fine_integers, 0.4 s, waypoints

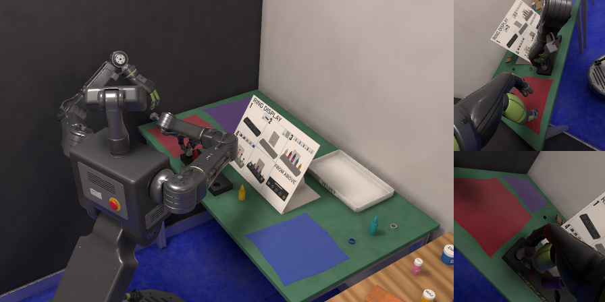R 501 130 73, 7 -3 -100, 99 -11 7, 21, tips 15 28 124, 24 64 125, 6 64 125, -10 41 61, -22 40 55. L 485 341 207, -2 0 -100, -39 92 0, 36, tips 14 -22 124, 21 -72 125, 4 -73 125, -10 -38 59, -21 -38 54. Base. Camera -847 -1016 1347, 66 47 -59, 58 -81 1
50079,13028,7329,22907,20488,564,2095,1488,2801,12441,2357,6410,12517,633,6381,12531,-979,4098,6080,-2152,4010,5490,48455,34079,20690,6268,-30621,-17,3594,1396,-2161,12395,2106,-7236,12518,406,-7275,12502,-952,-3763,5926,-2102,-3767,5450,0,0,0

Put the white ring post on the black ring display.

50061,12941,7165,22898,20494,571,578,1499,3234,12316,2360,6157,12475,637,6277,12506,-964,4143,6085,-2121,4029,5498,48454,34078,20704,6271,-30625,-40,3546,1399,-2099,12369,2074,-7204,12512,409,-7281,12498,-967,-3792,5901,-2023,-3661,5541,26,-13,11
